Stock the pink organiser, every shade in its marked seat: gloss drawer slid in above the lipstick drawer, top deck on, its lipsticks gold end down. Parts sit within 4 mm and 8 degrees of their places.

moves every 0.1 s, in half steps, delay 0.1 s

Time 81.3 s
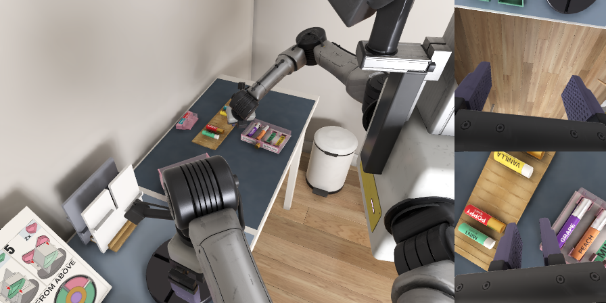C543 R505691498488581557598500521027e571628520 L489620314498600500547500588094e526595244

R453500497500462500500e491494497
R453500497500462500500e494490499
R455500497500462500500
R455500497500462500500
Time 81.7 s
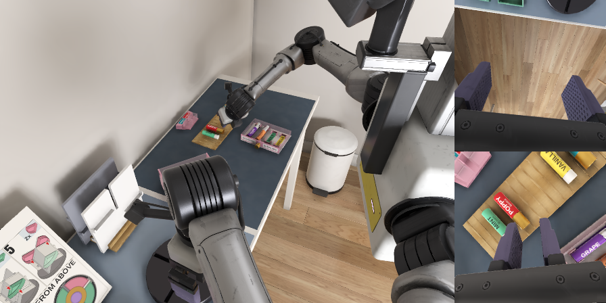C543 R494691498472581552588500548027e569627520 L489620314498600500547500588094e526595244

R457504496500462500500
R457504494498462502500
R461506496498462500500
R465508495500464500500
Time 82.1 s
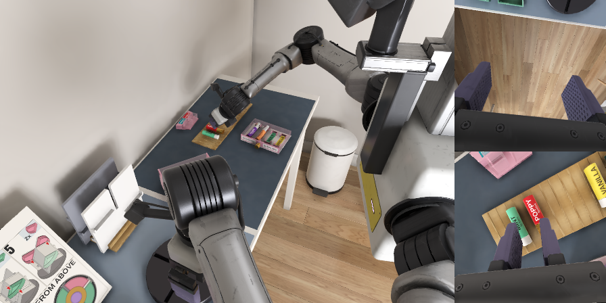C543 R484691497458581541570500572027e568626519 L489620314498600500547500588094e526595244

R469508497500466502500
R479508497500474502500
R490508498500484500500
hold
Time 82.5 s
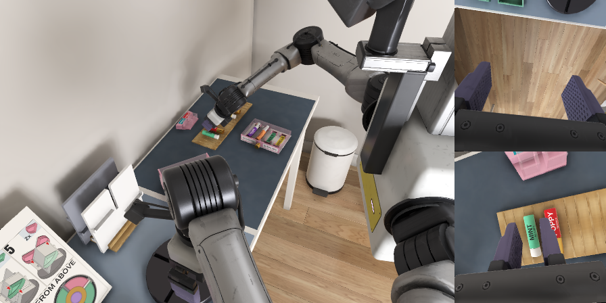C543 R478693496449581530550500586027e568627519 L489620314498600500547500588094e526595244

R498502498500498500500
hold
hold
R500508500
